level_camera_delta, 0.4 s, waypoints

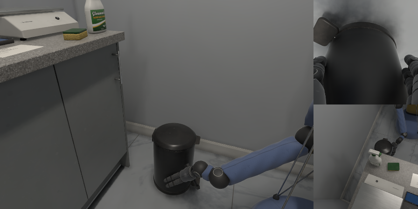R 138 932 825, -26 81 53, -90 0 -44, 152, tips 0 -92 177, 15 90 178, -15 90 178. Camera 1060, 0 48 88, 100 0 0

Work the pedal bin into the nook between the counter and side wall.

R465500556501496501500t500502500i500500500m500499500
